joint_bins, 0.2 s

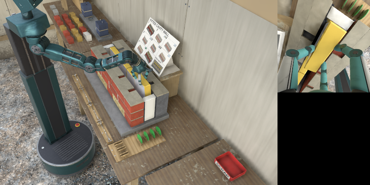R joints -36 64 54 26 -79 148, 568 427 1096, 2 11 -99, -30 -95 -11, 62, tips 0 -37 154, 35 20 153, -35 20 153. Torso joints 711. Base. Camera 1514 -551 2245, -51 52 -68, 71 70 0

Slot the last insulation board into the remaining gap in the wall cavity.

128 118 120 130 144 120 81 128 128 128 128 128 128 128 128 128 128 128 128 128
